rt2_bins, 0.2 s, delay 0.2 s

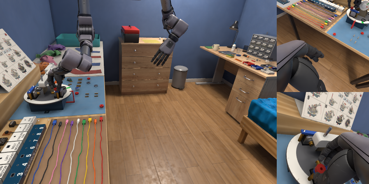R 327 -386 143, -3 -13 -99, -68 -73 12, 27, tips 17 27 123, 22 69 125, 5 70 125, -12 43 56, -28 40 51. L 180 211 269, -53 -26 -81, -77 55 32, 96, tips 15 12 123, 26 -105 124, 5 -106 125, -16 -106 122, -40 -102 103. Base. Camera 1215 -126 568, -87 19 -46, 19 98 5

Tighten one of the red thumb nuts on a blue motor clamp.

0 128 128 128 130 137 213 179 128 128 128 128 128 128 128 128 128 128 127 130 128 128 129 128 128 128 128 128 128 0 128 128 128 128 128 128 128 128 128 128 128 128 128 128 128 128 128 128
